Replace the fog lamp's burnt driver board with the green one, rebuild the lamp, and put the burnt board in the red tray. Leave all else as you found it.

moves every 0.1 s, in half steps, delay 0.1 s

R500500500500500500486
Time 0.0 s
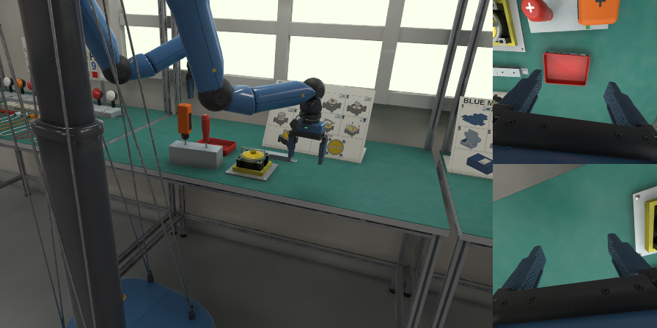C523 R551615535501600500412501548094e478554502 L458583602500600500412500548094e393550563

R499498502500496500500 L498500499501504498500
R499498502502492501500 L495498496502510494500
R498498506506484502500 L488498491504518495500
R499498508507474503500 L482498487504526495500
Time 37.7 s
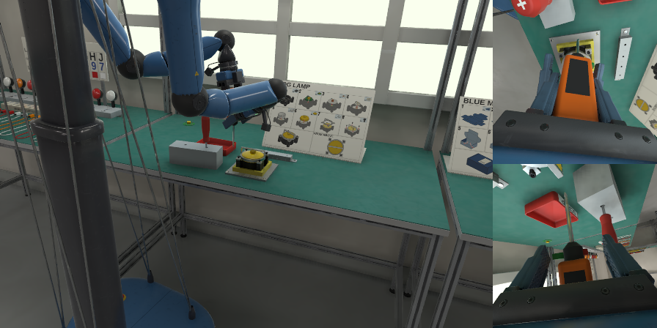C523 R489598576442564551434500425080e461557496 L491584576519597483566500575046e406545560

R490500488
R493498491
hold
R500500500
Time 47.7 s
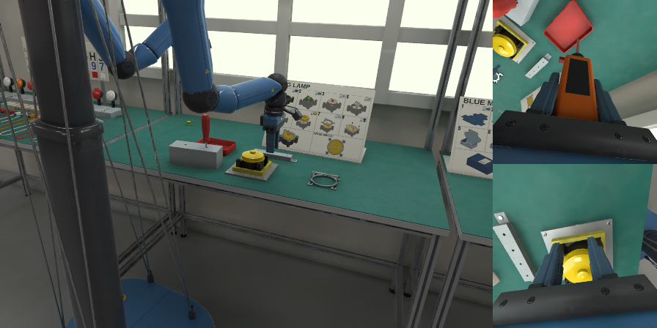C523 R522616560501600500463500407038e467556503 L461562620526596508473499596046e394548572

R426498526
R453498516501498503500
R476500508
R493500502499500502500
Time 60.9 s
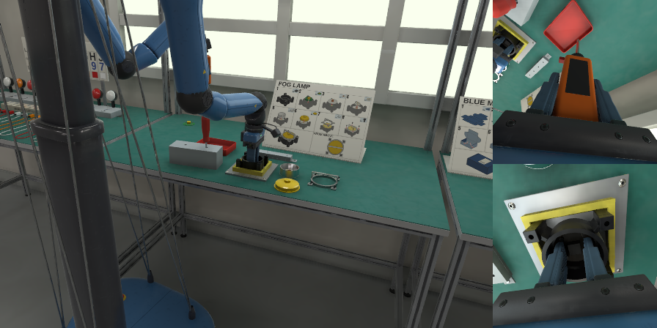C523 R508634565499600500464500407028e463556501 L461562621526596508473499596046e394548572

hold
R501500498500500500472
hold
hold
R498498499
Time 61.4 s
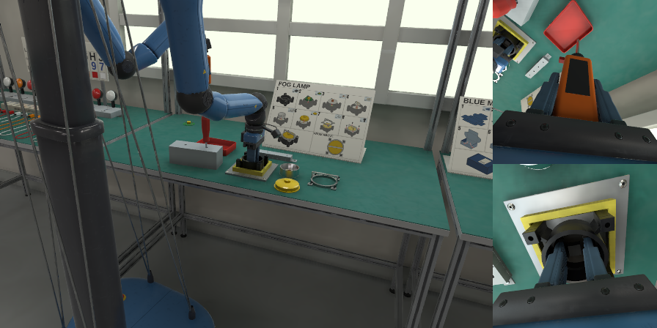C523 R508635565499600500464500407027e464556501 L461562620526596508473499596046e394548572

hold
hold
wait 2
R500488500
R500474500
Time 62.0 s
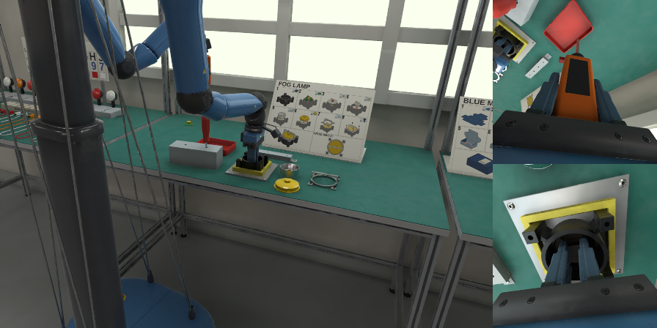C523 R508634565499600500464500407017e463556501 L461562620526596508473499596046e394548572

R500454500
R504442500
R533446504
R565460510
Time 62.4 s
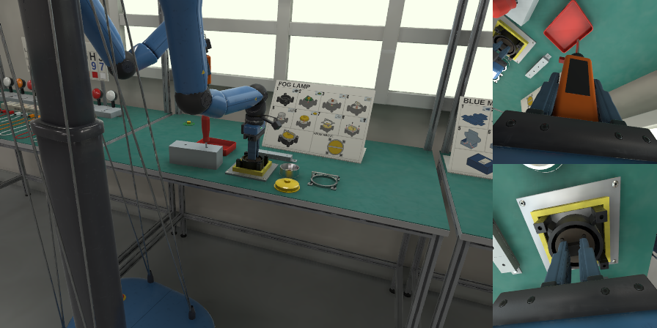C523 R508627565500600501464501407017e463557500 L461562621526596508473499596046e394548572

R588478516
R600494519
R604500518
R602500517
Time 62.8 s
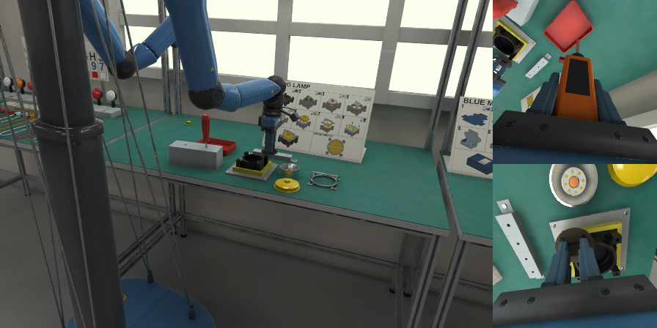C523 R526620568499600500464500407017e473554509 L461561620526596508473499596046e394548572

R599502516
R592512516
R572538512
R550560508
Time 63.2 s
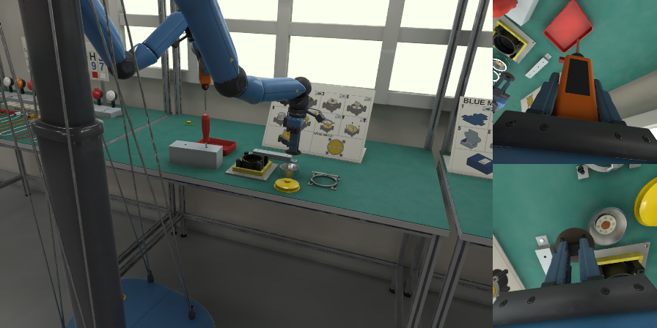C523 R548622571499600500464500407017e489547520 L461561620526596508473499596046e394548572

R528562504
R510552502
R500536500
R498520499501500498511
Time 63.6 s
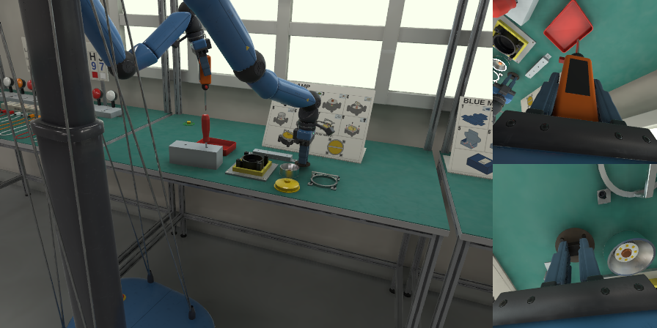C523 R556635572499600500464500407017e501538528 L461562621526596508473499596046e394548572

R498510499
hold
hold
hold
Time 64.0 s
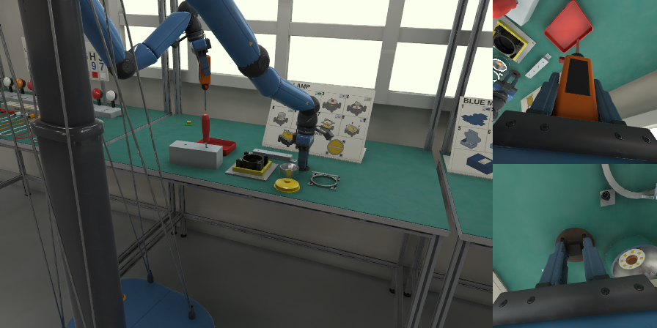C523 R556638572500600500464500407028e503535530 L461561620526596508473499596046e394548572

hold
R498490499
R498476499
R498458499500510500500
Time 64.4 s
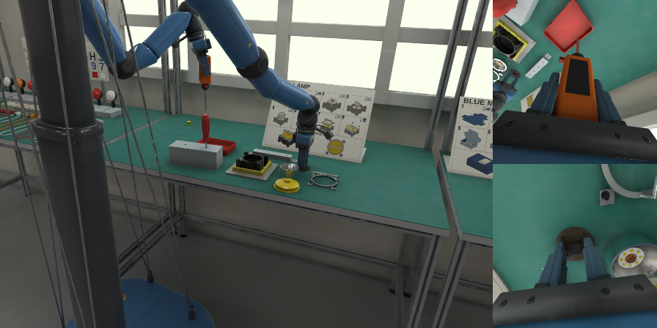C523 R556637572500600500464500407028e503536529 L461562621526596508473499596046e394548572

R498446499500522500500
R497440501500528500500
R497438503500530500500
R498434506500526500500
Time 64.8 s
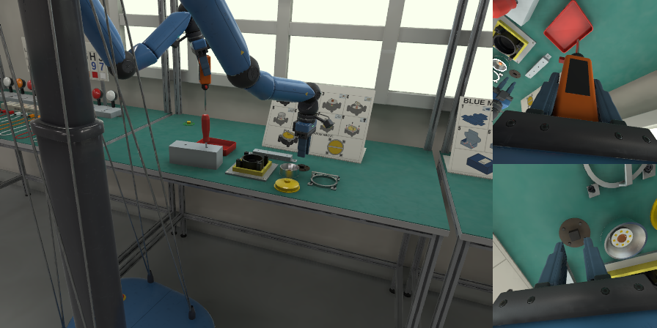C523 R555626572500600500452500412028e496542524 L461561620526596508473499596046e394548572

R495434507499522502500
R493450506499518502500
R494470504499512502500
R497484503
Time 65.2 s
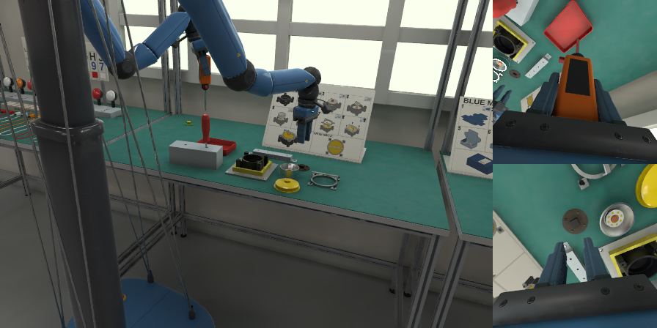C523 R554612574500600500437500423028e493544523 L461562621526596508473499596046e394548572

R499494502500502500500
hold
R501500498
hold
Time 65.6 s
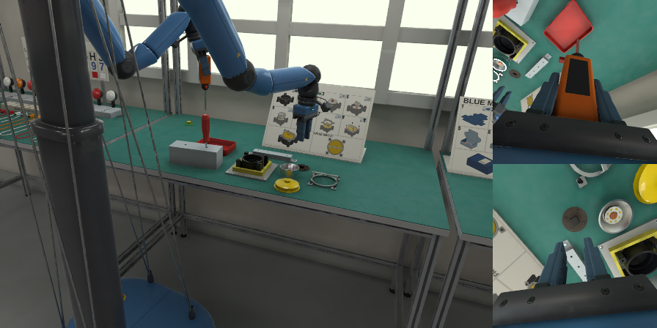C523 R554611574500600500435500424028e493544523 L461562620526596508473499596046e394548572

hold
B500500502
B501500508
B502500517
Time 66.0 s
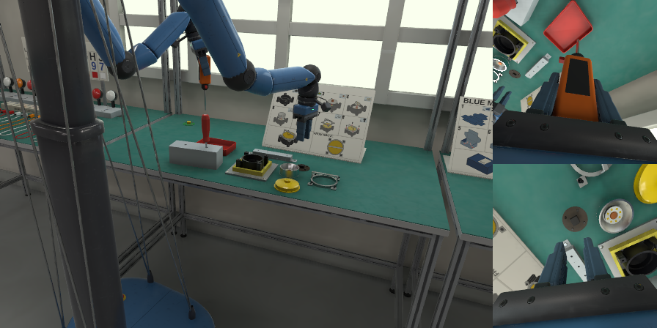C523 R554611575499600500436500423028e493544523 L461561621526596508473499596046e394548572

B502501526
B502501535
B503501543
B505501550
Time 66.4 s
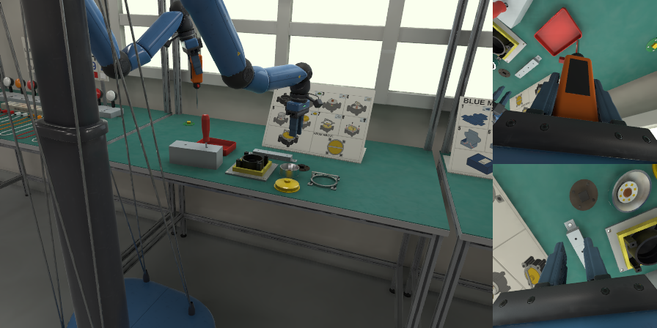C523 R547611589499600500443500418028e492544531 L450562627525596511464499593046e389548572

B505502557
B505502564
B505502569
B506502573
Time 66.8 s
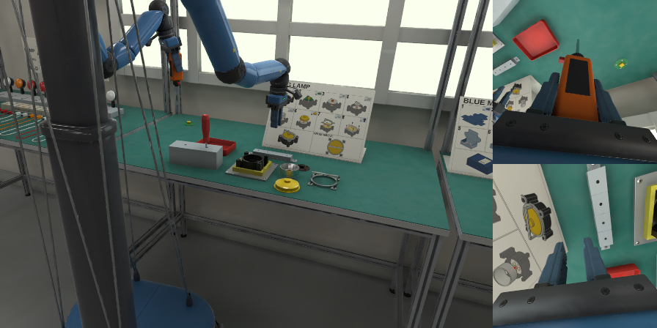C523 R529611617499600500459500409028e486544548 L427562636523596515448499585046e377548571

B506502576
B507502578
B507503580
B507503581
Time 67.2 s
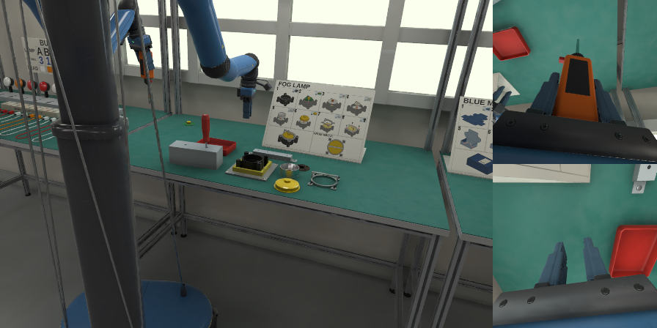C523 R503611643499600500478500402028e473544570 L399562641519596519431499573046e363548567

B506502580
B506502578
B506502575
B506502570
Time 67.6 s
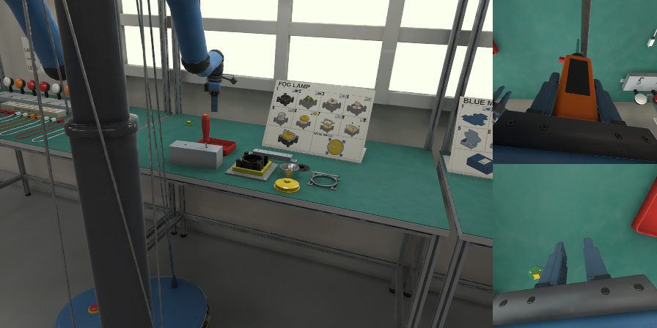C523 R466611667499600500503500400028e455544588 L365562640514596523416499554046e348548558

B505502566
B505502560
B504501554
B504501547
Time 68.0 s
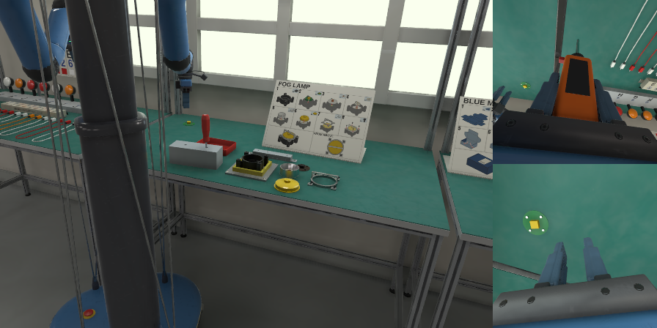C523 R428611680500600500525500403028e436544600 L336562631508596526406499534046e338548549

B503501539
B503501530
B502501522
B501500513
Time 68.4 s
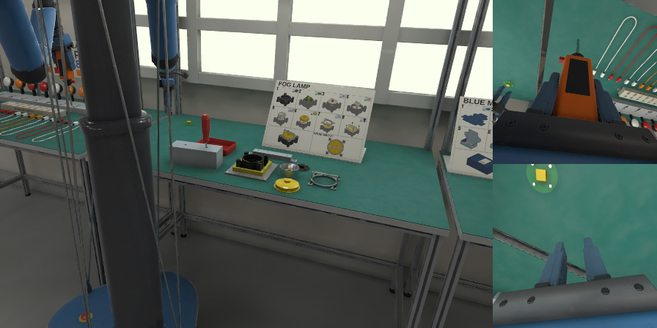C523 R409611683500600500535500406028e424544605 L323562625506596527403499524046e333548542

hold
hold
hold
R500504500 L502502498
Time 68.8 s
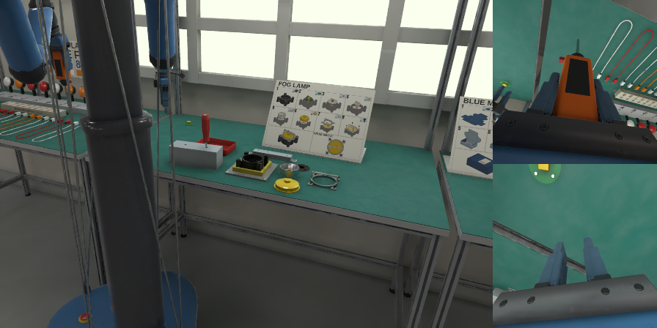C523 R405611683499600500537500407028e422544606 L321562623505596527402499521046e332548541

R500516498e500518500 L500516498e500518500
R500532498e500536500 L498532498e500534502
R500546500e500542500 L498544500e500544500
R500550502e498540502 L500548500e500542498
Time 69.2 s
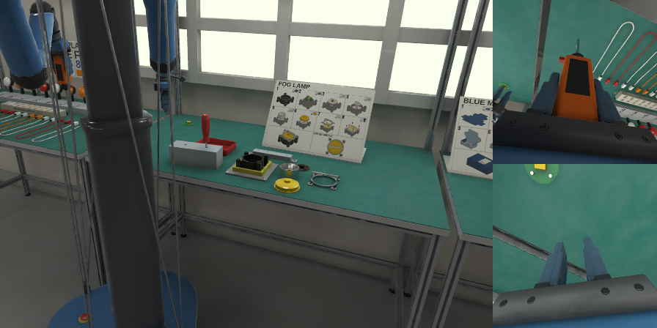C523 R405617683499600500537500407028e422548606 L321567623505596527402499522046e332551541

R500544500e500540500 L502542500e500542498
R500540500e500540500 L502538500e500540500
R500540498e500540500 L502536498e500540500
R500538498e500540500 L500538498e500540500
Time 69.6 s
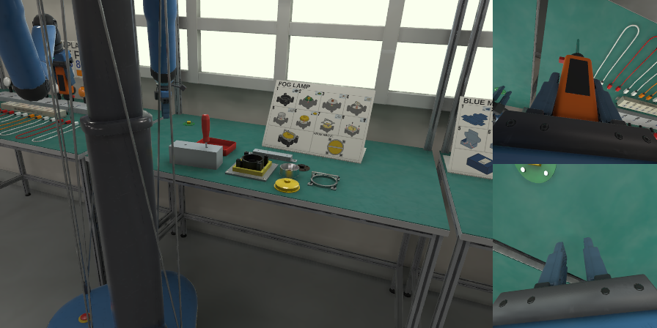C523 R405627684499600500537500407028e422557606 L321577623505596527402499522046e333561540

R500536498e500540500 L500536498e500538502
R502536500e500540500 L500534498e498538502
R502528500e500542498 L500524500e499538506
R500512500e500528498 L500510500e499524506
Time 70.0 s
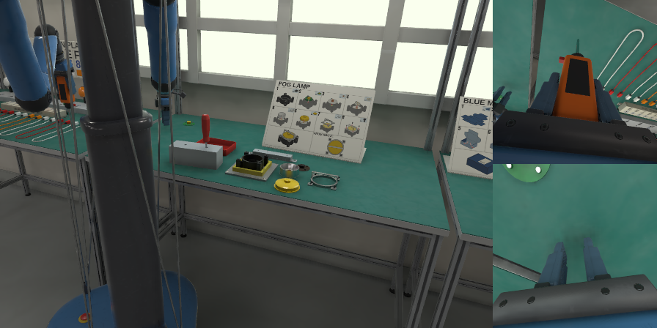C523 R405634683499600500537500407028e422566606 L321585623505596527402499522046e333570540

R500502500
hold
hold
hold
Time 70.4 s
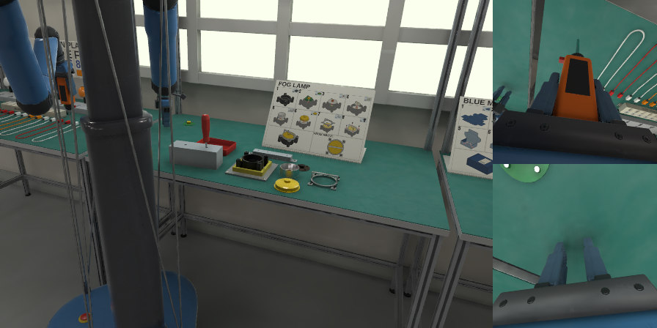C523 R405636684499600500537500407028e422569606 L321586623505596527402499521046e332572541

R509496505500504500500
R522494515500508500500
R538488527500514500500
R553482540500518500500
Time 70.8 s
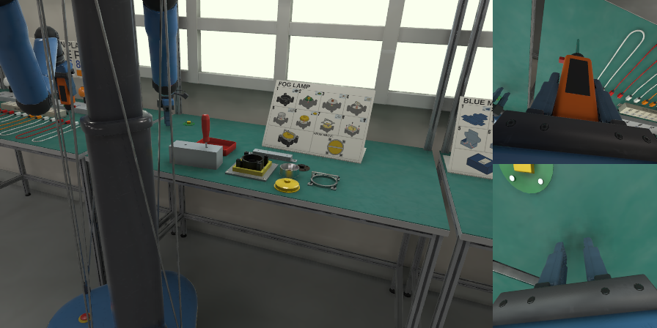C523 R408635685499600500534500406028e423568607 L321586623505596527402499522046e332573541

R565478548500522500500
R569478550500526500500
R567478548500524498500
R558480543502522498500
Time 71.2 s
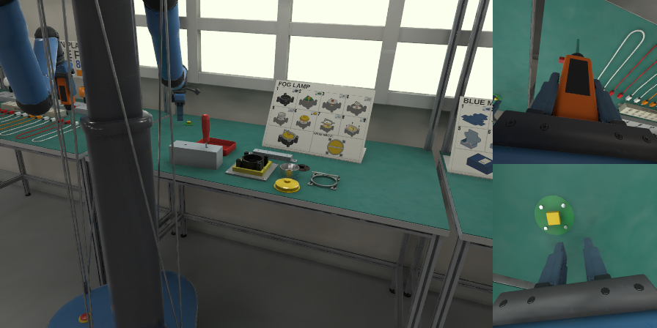C523 R423631696499600499516500401028e428563616 L321586623505596527402499522046e332573541

R542484531502516500500
R527490519500510500500
R513494508
hold
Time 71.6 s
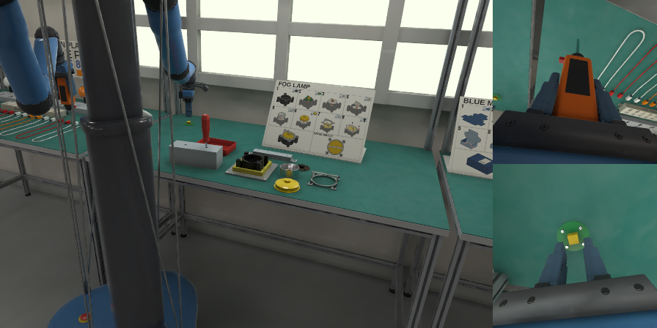C523 R431628702500600500505500400028e432557623 L321586623505596527402499522046e332573541

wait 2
R500500500
hold
R500506500
R496516501500498500500
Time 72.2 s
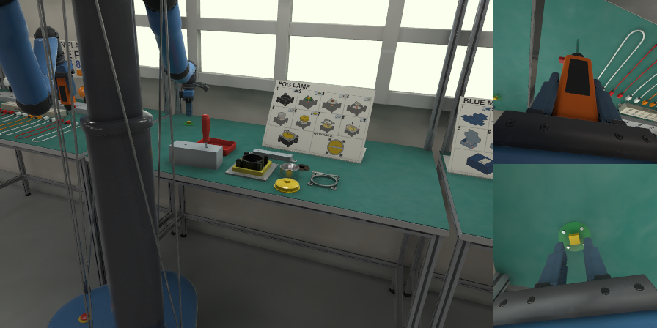C523 R431628702500600500505500400028e432557623 L321586623505596527402499522046e332573541

R494526501
R498534500
R500532500
R500524498
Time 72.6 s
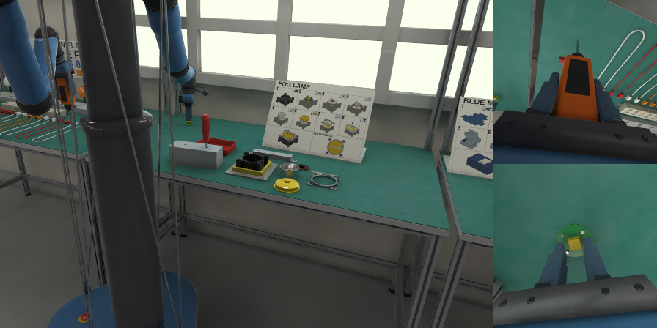C523 R431635702500600500506500400028e431555625 L321586623505596527402499522046e332573541

R500514498
hold
hold
R500498500502500500472
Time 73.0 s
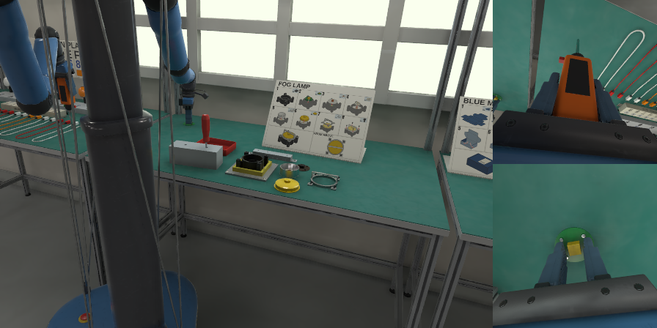C523 R431637702500600500506500400028e431554626 L321586623505596527402499522046e332573541

hold
R500500500500500500500
hold
hold
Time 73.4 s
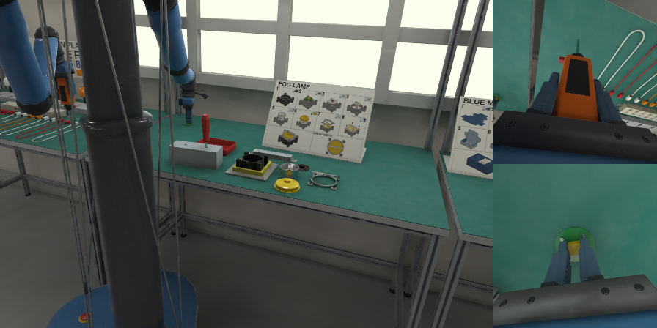C523 R431637702500600500506500400017e431554626 L321586623505596527402499522046e332573541

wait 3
R502496500 L500494500
R502484500e500484500 L500482500e500484500
R500466498e500466502 L502464498e500466500
R500452498e500458500 L502450498e500456502
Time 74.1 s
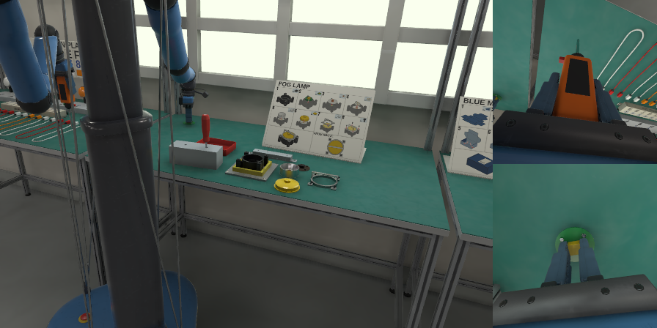C523 R431635702500600500506500400017e431553626 L321584623505596527402499521046e332571541

R500446498e499462496 L502444498e499454506
R500450498e499462496 L500448498e499456504
R500456498e500460500 L500456498e500458500
R500460498e500458500 L500458500e500458500
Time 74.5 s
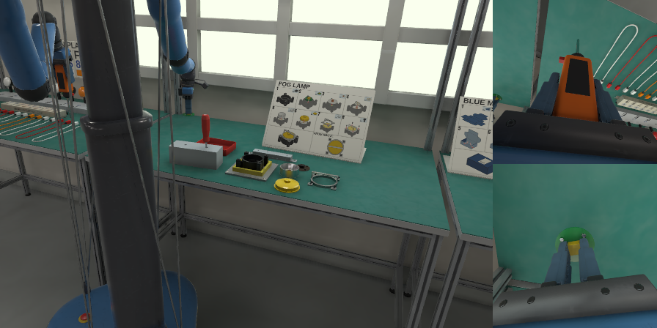C523 R431624702500600500506500400017e431544625 L321573623505596527402499521046e332561542

R502460500e500456502 L500458500e500458500
R502464500e501454504 L500462500e500460498
R500476498e501458506 L500474498e501468494
Re501478504
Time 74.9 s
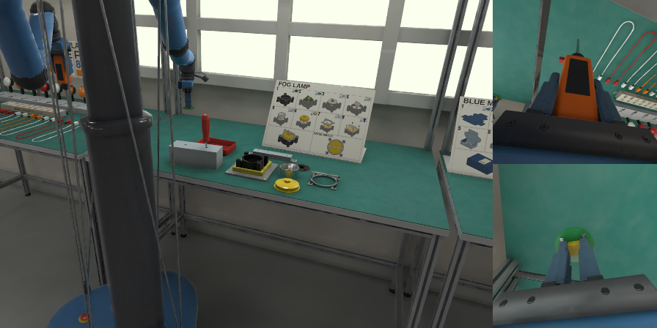C523 R431616702500600500506500400017e431534626 L321565623505596527402499522046e332552542

R500498500
hold
hold
hold
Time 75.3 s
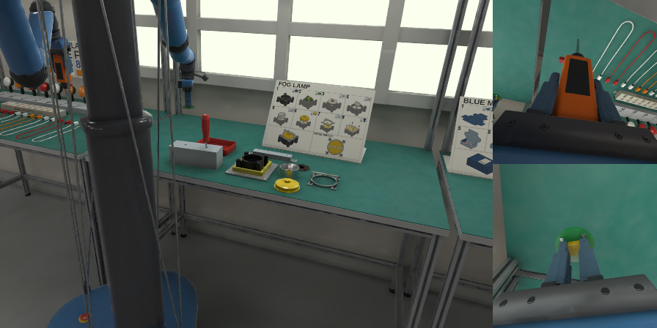C523 R431616702500600500506500400017e431531626 L321565623505596527402499522046e332550541

R500494498
R497490494
R485486478500494500500
R470486457500488500500
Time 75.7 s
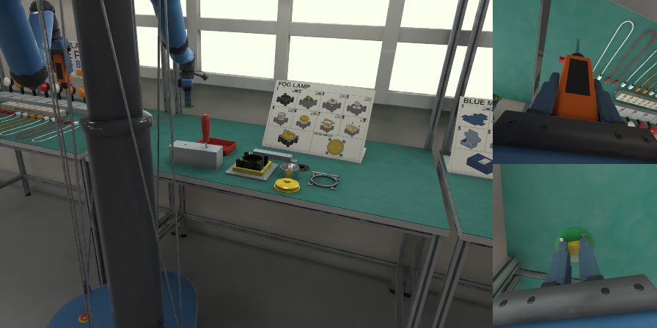C523 R430614701500600500507500400017e431532625 L321564623505596527402499522046e332550541

R456492439500480500500
R449498430500472500500
R443502421498468500500
R436504413498468500500
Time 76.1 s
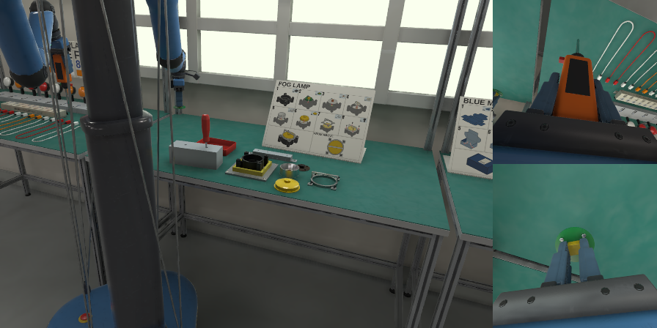C523 R422613690500600501521501402017e428544611 L321564623505596527402499522046e332550541

R434504410498470500500
R436504409498470500500
R436504411500470502500
R434504412500470502500
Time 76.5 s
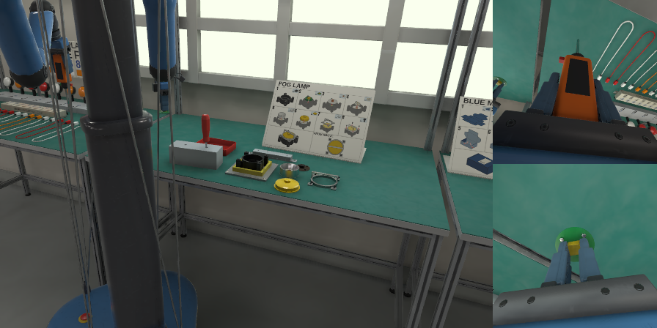C523 R405614669501600500545500411017e424553594 L321564623505596527402499522046e332550541

R434504412498472500500
R436504411498472500500
R436504411498470502500
R437504415498470502500
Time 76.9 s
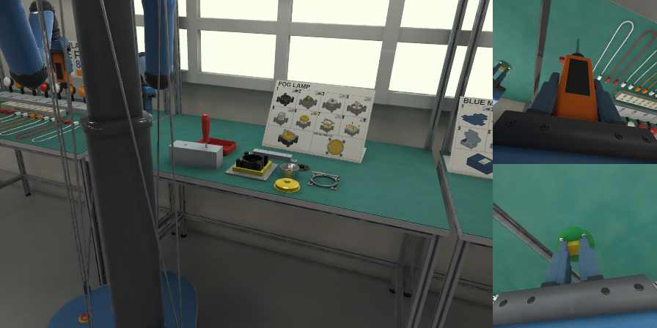C523 R391615650500600500564500423017e424557579 L321564623505596527402499522046e332550541

R446504428500472500500
R458502443500476500500
R470504457498484500500
R478506469 L502498500
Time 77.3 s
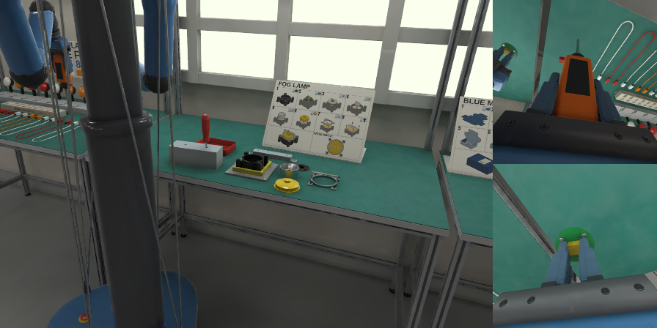C523 R379615636500600500578500437017e425559571 L321564623505596527402499522046e332550541

R488504481
hold
hold
hold
B500500499
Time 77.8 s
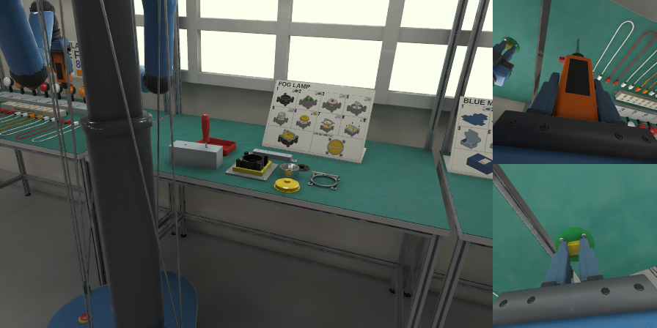C523 R377616633500600499578499438017e425559569 L321565623505596527402499522046e332550541

B500499493
B500499485
R502500500 B499498477
B499498469
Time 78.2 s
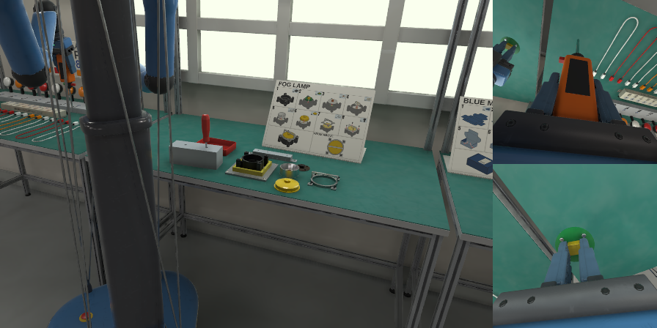C523 R381616633500600500576499436017e426559569 L324565626506596527403499525046e333550543

B499497461
B499497454
B498496448
B498496442
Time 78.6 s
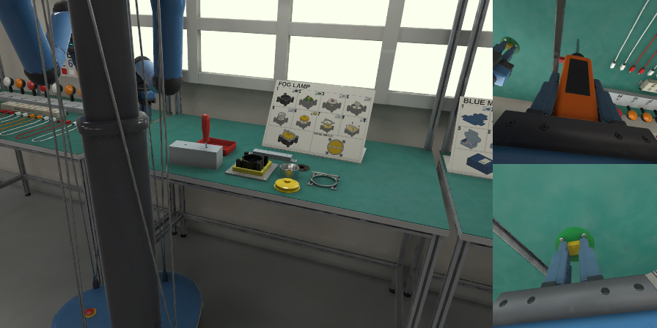C523 R398616635500600499568499426017e434559565 L341565634509596526407499537046e338550550

B498495436
B498495431
B498495427
B498495424
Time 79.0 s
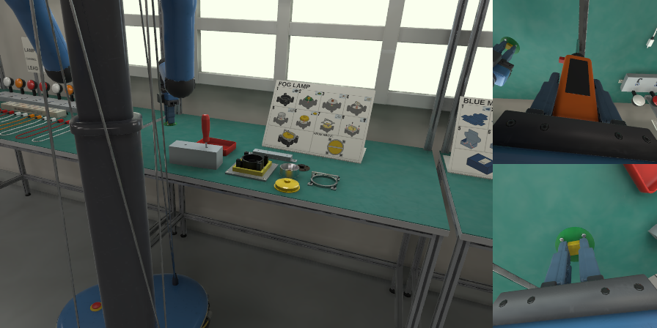C523 R420616633500600499554499416017e445559557 L364565642513596524415499552046e348550561

B497494421
B497494419
B498494419
B498494418
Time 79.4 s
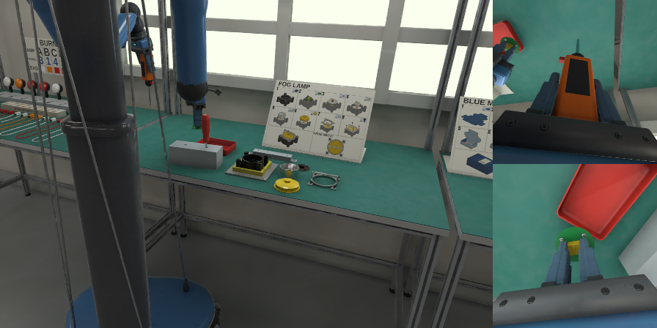C523 R455616623500600499529499404017e457559545 L403565647519596519432499573046e364550572

B497494419
B497495421
B498495423
B498495426
